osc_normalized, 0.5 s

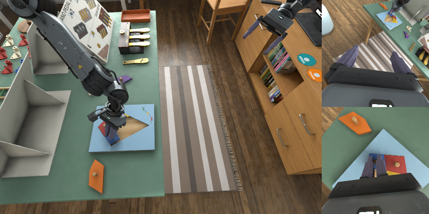R 391 -532 835, 18 -48 -86, -93 -36 0, 12. L 456 144 1028, 5 -82 -58, -97 -17 16, 94. Camera 717 -476 1494, -42 25 -87, 55 84 -2

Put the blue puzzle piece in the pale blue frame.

[-0.002, -0.006, -0.088, 0.000, 0.000, 0.000, 1.00, -0.001, 0.003, 0.000, 0.000, 0.000, 0.000, -1.00]
